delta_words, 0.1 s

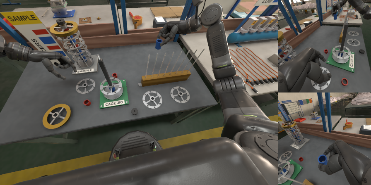R 119 295 491, -65 71 -26, -37 0 93, 17, tips 15 23 125, 15 66 126, 7 44 68, -10 42 61, -21 40 55. L -339 359 310, 40 87 -30, -62 2 -78, 29, tips 15 -16 124, 15 -77 126, 7 -44 74, -10 -40 66, -22 -39 60. Base. Head -11 53. Camera 540, 2 87 49, 100 -2 0

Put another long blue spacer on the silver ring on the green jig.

R left 48 up 32 near 25 cw 3 close 15t500506499i501494499m500500500r500500500l501500501 L right 0 close 1t500500500i500500500m500500500r500500500l501500499 B500500500
